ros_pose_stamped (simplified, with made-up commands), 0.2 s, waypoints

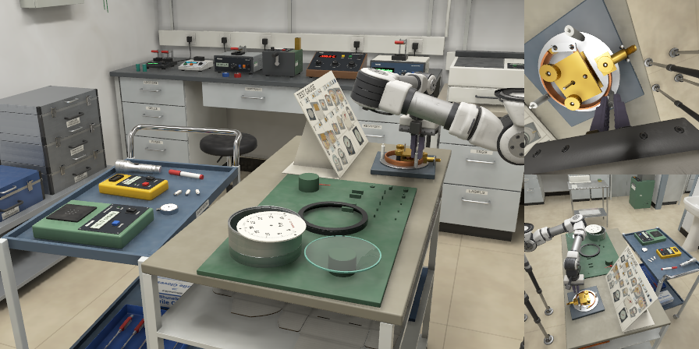R 500 -348 68, 0 0 -100, -98 19 0, 10. Base. Camera 341 1399 632, 34 -87 -35, -93 -36 -2
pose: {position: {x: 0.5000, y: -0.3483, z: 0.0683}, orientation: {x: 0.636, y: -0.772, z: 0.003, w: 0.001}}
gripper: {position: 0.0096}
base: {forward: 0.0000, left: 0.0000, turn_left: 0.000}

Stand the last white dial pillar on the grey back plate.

pose: {position: {x: 0.5001, y: -0.3483, z: 0.0683}, orientation: {x: 0.633, y: -0.774, z: -0.002, w: 0.001}}
gripper: {position: 0.0166}
base: {forward: 0.0002, left: -0.0005, turn_left: 0.000}
